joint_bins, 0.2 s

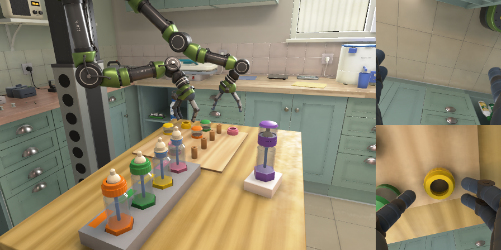R joints -34 -4 102 -32 -74 -125, 446 -46 916, 0 0 -100, -95 33 0, 57, tips 0 -38 145, 12 37 146, -12 36 146. L joints 0 39 36 0 -116 0, 601 221 896, 0 0 -100, -100 0 0, 126, tips 0 75 145, 12 -74 147, -12 -74 147. Torso joints 765. Base. Camera 748 -1087 1262, -26 91 -33, 96 26 -2

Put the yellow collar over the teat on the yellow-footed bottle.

128 128 120 127 135 132 118 128 128 128 128 128 128 128 128 128 128 128 128 128 128 128 255 128 128 128 128 128 128 128 128 128 128 128 128 128
